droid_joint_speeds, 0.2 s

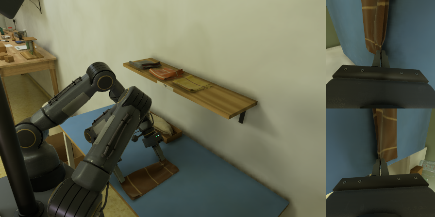R joints -32 69 26 104 -61 86 100, 316 -14 26, 14 -64 -76, 0 -76 64, 3. L joints -27 62 -32 88 -109 -50 -43, 542 -14 25, 9 -65 -76, 0 76 -65, 3. Torso joints 523. Base. Camera -76 -664 784, 60 64 -48, 75 -66 6

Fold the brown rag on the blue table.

[-0.01, 0.00, 0.01, -0.01, 0.01, 0.01, -0.01, 0.88, 0.00, -0.01, -0.01, 0.00, -0.01, -0.01, 0.01, 0.84, 0.000, 0.000, 0.000, 0.00]
